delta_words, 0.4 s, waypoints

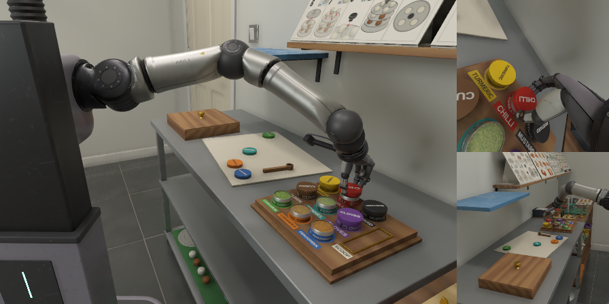R 305 351 629, 0 100 0, 81 0 59, 46, tips 13 10 104, 20 69 105, 5 68 105, -9 36 47. Base. Camera 416, 0 38 92, 100 0 0

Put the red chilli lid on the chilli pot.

R down 12 near 1 close 15t501513499i499492499m500493499r500500500 B500500500
